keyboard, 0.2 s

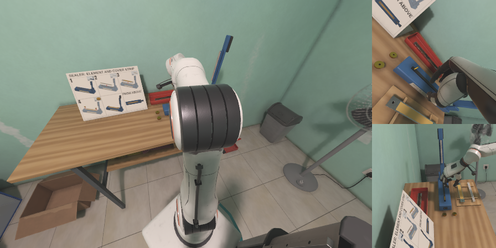R -22 438 708, 29 95 11, -31 -2 95, 19, tips 21 42 176, 30 91 178, 8 72 129, -13 49 91, -27 50 83. Base. Camera 566, 0 68 73, 100 0 0

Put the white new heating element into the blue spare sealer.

> d22 s42 k2 j5 middle 0 0 1
